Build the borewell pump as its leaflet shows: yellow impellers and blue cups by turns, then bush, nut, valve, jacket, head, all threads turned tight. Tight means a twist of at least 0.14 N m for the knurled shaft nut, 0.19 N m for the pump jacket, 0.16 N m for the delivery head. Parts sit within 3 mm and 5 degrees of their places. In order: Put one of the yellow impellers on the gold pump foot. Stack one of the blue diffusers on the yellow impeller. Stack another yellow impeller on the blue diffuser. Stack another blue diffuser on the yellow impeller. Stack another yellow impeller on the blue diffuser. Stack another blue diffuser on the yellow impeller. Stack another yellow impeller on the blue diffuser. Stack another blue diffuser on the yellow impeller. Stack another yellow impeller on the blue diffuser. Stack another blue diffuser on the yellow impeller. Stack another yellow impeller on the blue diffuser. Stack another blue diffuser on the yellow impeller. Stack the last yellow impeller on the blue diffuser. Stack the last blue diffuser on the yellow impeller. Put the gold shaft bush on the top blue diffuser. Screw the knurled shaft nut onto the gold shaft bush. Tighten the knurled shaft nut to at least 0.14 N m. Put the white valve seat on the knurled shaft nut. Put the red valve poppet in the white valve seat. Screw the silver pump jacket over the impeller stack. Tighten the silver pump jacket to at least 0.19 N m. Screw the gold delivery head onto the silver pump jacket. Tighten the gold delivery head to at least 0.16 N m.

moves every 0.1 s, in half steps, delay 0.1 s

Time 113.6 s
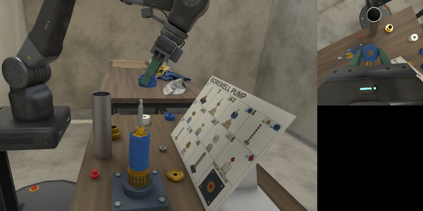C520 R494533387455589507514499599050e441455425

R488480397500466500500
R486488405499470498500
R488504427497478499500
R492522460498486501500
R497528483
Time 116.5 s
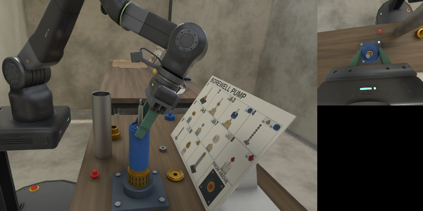C520 R492558362455589494486500599050e450465412

R498502501500500500515
hold
hold
hold
R504482502
R517460504
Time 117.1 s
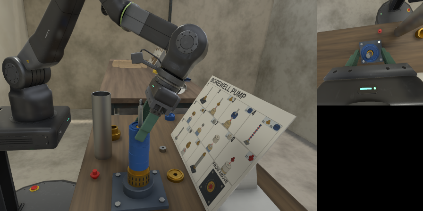C520 R492559362455589494486500599065e450465412

R530436507
R539418509
R538414519499498498471
R532420537501494497500
R522434562501490494500
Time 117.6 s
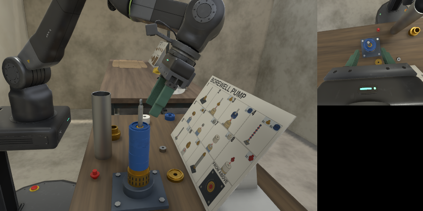C520 R500542364456589493485500599065e450465415

R508454586502486492500
R499470602503484489500
R498476604503482489500
R503476604504482491500
R507476604504480491500
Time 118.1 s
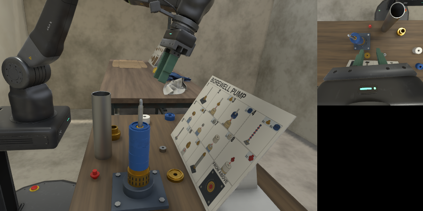C520 R503530386464593489472500596036e442455428

R512478603505480490500
R514476604504480491500
R522476601505478492500
R531476601504478495500
R538478596502478496500
